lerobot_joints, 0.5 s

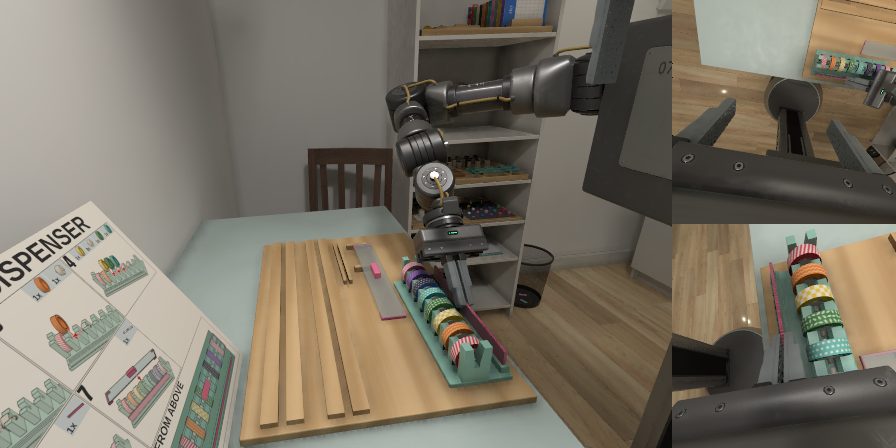R joints 83 40 -108 127 -30 -6 -109, 383 -59 54, -5 70 -71, 100 7 0, 3. L joints 158 25 -117 123 -59 53 -172, 365 174 391, 0 0 -100, 0 -100 0, 110. Torso joints 705. Camera 607 422 389, -4 -93 -37, -100 6 -4
{"right_j1.pos": 83.2, "right_j2.pos": 40.2, "right_j3.pos": -108.4, "right_j4.pos": 126.7, "right_j5.pos": -30.2, "right_j6.pos": -6.3, "right_j7.pos": -108.9, "right_grip.pos": 2, "left_j1.pos": 157.6, "left_j2.pos": 25.1, "left_j3.pos": -117.1, "left_j4.pos": 122.7, "left_j5.pos": -59.5, "left_j6.pos": 53.1, "left_j7.pos": -172.4, "left_grip.pos": 100, "t1.pos": 704.5}

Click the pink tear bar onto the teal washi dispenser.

{"right_j1.pos": 81.5, "right_j2.pos": 40.1, "right_j3.pos": -108.6, "right_j4.pos": 125.1, "right_j5.pos": -29.3, "right_j6.pos": -5.9, "right_j7.pos": -110.9, "right_grip.pos": 0, "left_j1.pos": 157.5, "left_j2.pos": 25.0, "left_j3.pos": -117.4, "left_j4.pos": 122.4, "left_j5.pos": -59.6, "left_j6.pos": 53.0, "left_j7.pos": -172.8, "left_grip.pos": 100, "t1.pos": 704.1}
